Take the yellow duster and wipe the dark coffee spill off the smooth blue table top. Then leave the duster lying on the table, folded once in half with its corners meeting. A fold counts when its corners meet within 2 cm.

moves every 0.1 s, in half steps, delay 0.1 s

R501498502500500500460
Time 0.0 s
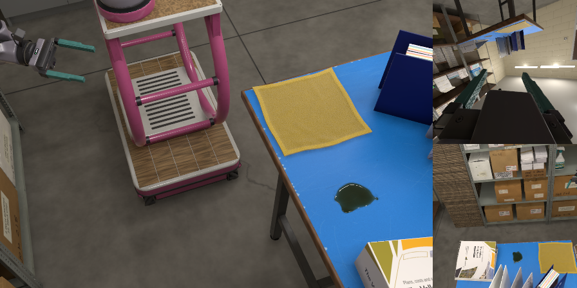C554 R409712470598507480521472594080e360612494

R509500496494496506460
R522502486486492519460
R532502479478488529460
R531502477477488530482
R529502478476486528500
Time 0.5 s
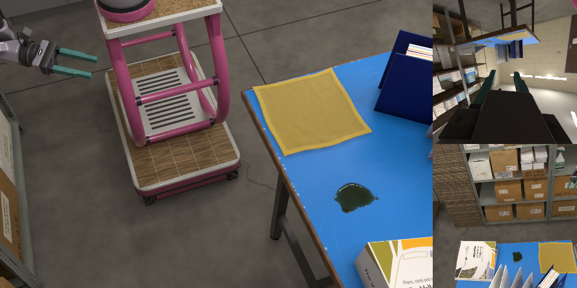C554 R413712466597519485518485597035e367607493

R528502477476486528500
R528502477476484528500
R528502477476482525500
R525502476476482525500
R525502476475482524500
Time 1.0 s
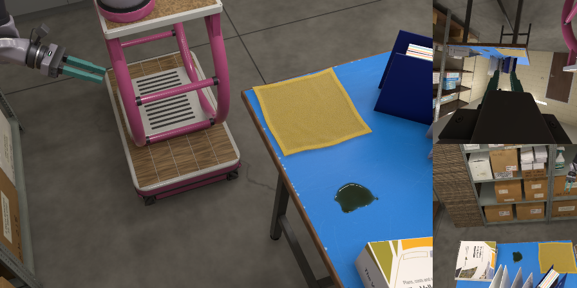C554 R420714460592539492505509599024e381599493

R523500477475482524500
R523500477475480524500
R523500477474478522500
R524500475476476521500
R523502477477476520500
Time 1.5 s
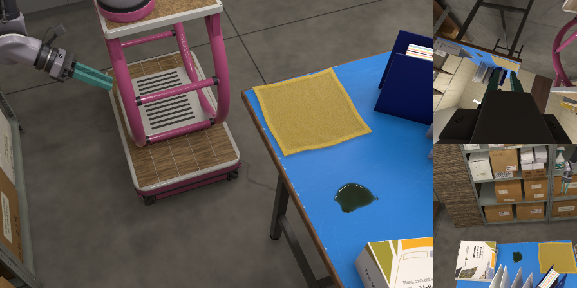C554 R426714453583555497483530594024e392593495

R525502476474476519500
R525500476474476519500
R525500476476474518500
R526500478477474515500
R527500475477474515500
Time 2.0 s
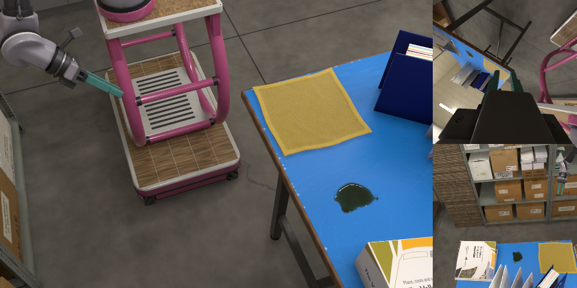C554 R432715446573568502456544578024e400590496

R529500476475474517500
R531500477477472515500
R531500477477472515500
R532500476478470514500
R535500477477470513500
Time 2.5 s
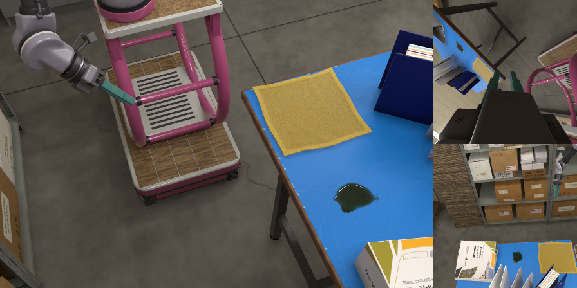C554 R440716440562578503433551554024e406589496

R537500476477470513500
R539500479477470513500
R539498479479470512500
R540498481479468512500
R543500481481468510500
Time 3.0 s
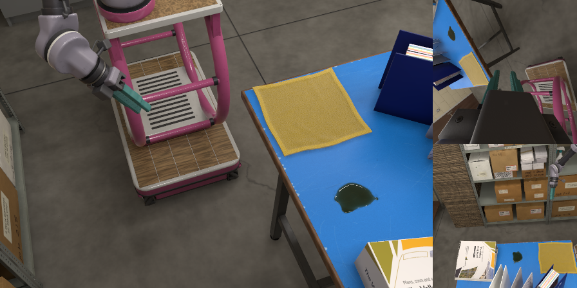C554 R449716433553585504417551523024e413588495

R544500480479468509500
R546500482479468509500
R547500483479468509500
R551500486481468508500
R552500487481466508500
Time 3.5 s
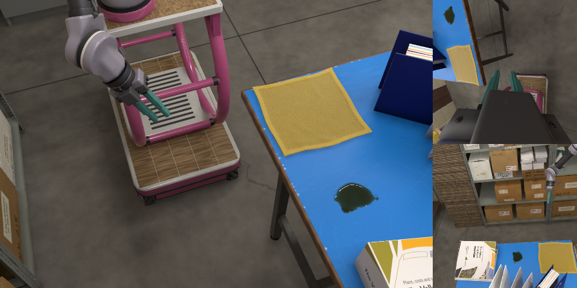C554 R461717428545589502411545489024e419589493

R553498486481466508500
R555498490481466508500
R558500490481466508500
R560500493483464507500
R560500496484464506500
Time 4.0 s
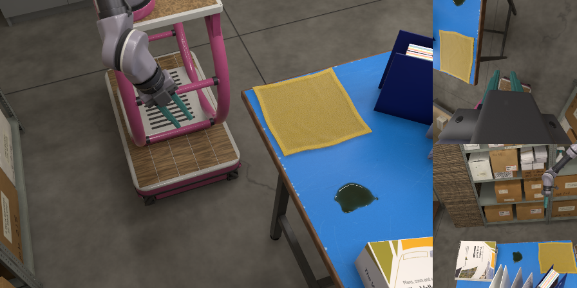C554 R475718425538592500417534456024e426591491

R561500498484464506500
R564500498484466506500
R568498501483464504500
R567500503483464504500
R568500505486464504500
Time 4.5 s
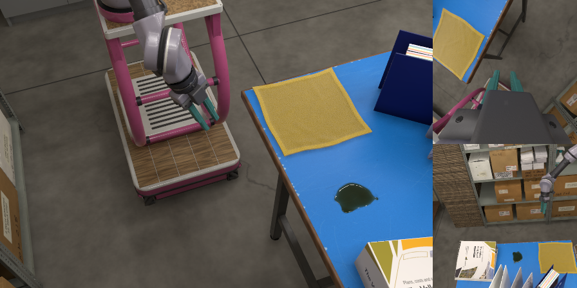C554 R491718424534594499435523427024e433593488

R569500510486464504500
R571498513487464502500
R573498516487462502500
R573500516488462503500
R574500521488462503500
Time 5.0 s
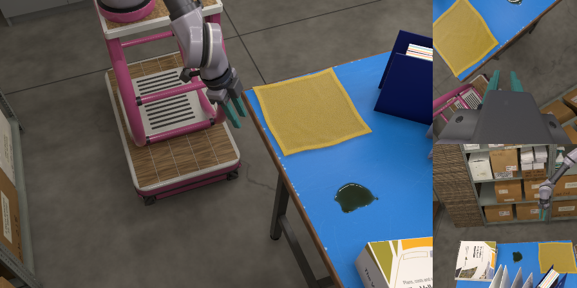C554 R510719426532595499463511408024e441596486

R574500525488464501500
R574498528490462499500
R571498527490464499500
R569500528491464501500
R550498522493474500500
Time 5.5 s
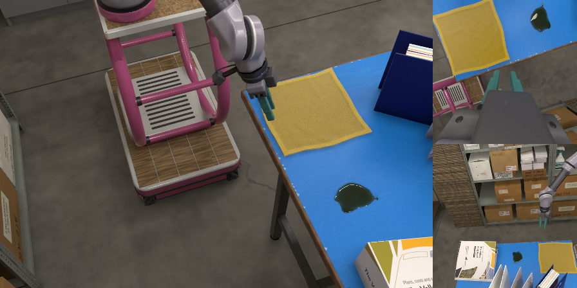C554 R528719433531595501495502400024e450600485

R525498512
hold
R501498502500500500500
hold
hold
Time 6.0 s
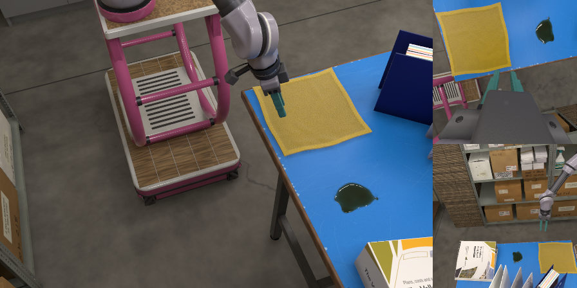C554 R534719435531595501504500400024e453602485

R521514503500496500500
R557542503499488498500
R586564503501482497500
R592568501501480497500
R592566501501480497500
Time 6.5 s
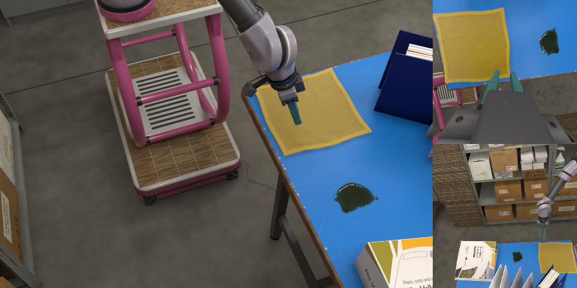C554 R546729435532595505513501401024e460610480

R592566501499480496500
R585568501499482496500
R572572503499486498500
R552566506499492498500
R533556507
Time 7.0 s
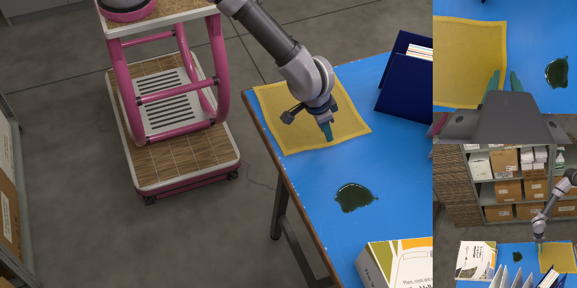C554 R567748435532594510528501404024e476632472

R515534504
R506514506
hold
hold
R498498501
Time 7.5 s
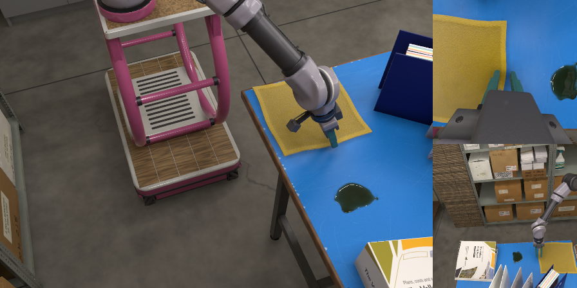C554 R571754436533594510529500404024e481640471

hold
hold
R499494503
hold
hold
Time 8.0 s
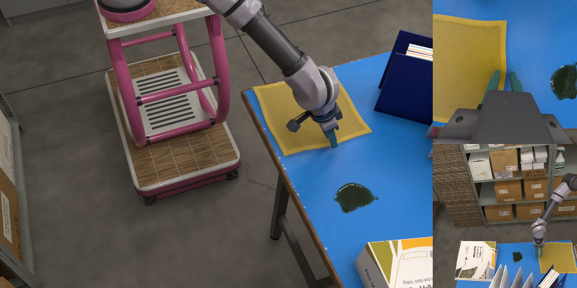C554 R570754436533594510528500404024e480640471

hold
R497498502
R497502502
R498506501
R499510503
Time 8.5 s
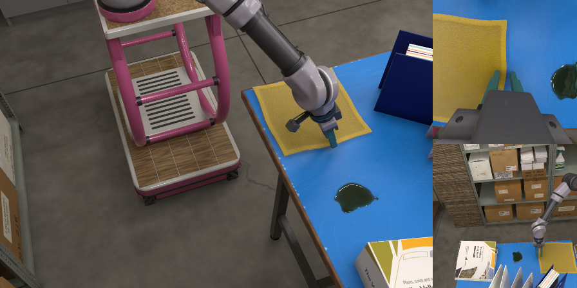C554 R570754436533594510528500404024e480639471

R499508503
R499508503
R498508501
R498508501
R498508501
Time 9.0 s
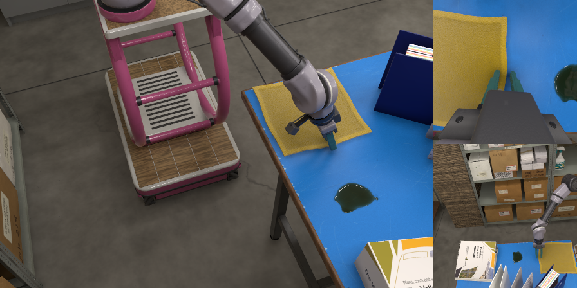C554 R570757436533594510528500404024e481641470

R499508503
R499496503
hold
hold
hold
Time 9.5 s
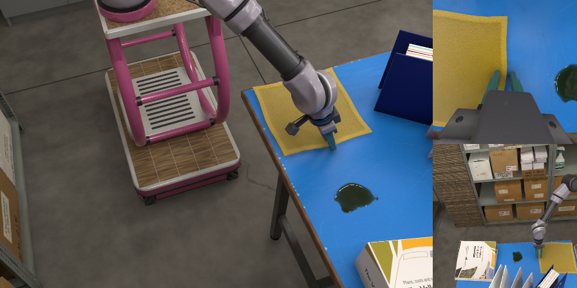C554 R570758436533594510528500404024e481642470

hold
hold
R498498501500500500494
hold
hold
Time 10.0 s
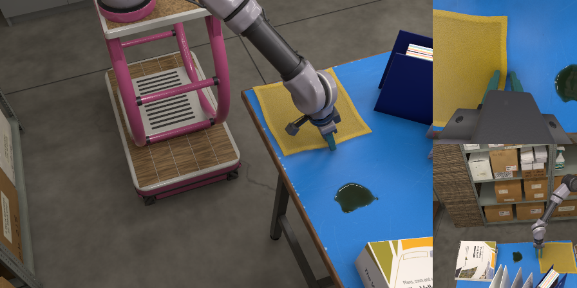C554 R570758436533594510528500404024e481642470

R501498502
hold
R499498503500498500494
hold
R498498501499500498496
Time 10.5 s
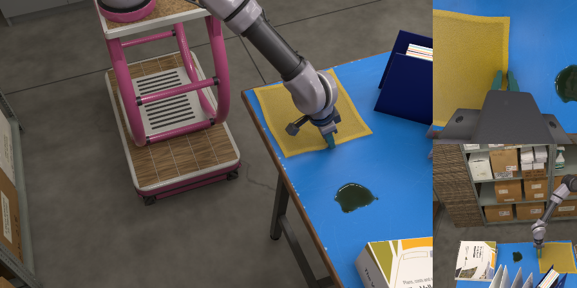C554 R570758436532594510529501404012e481642470

hold
R499498503500500500497
hold
hold
hold
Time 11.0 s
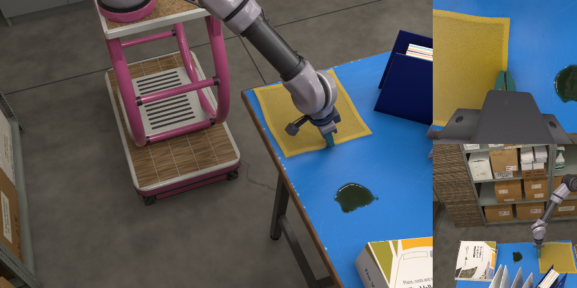C554 R570757436533594510529500404003e480642470

R501500502498500501497
hold
R499500503500500500500
R498500501500500500504
R501500497497500499490
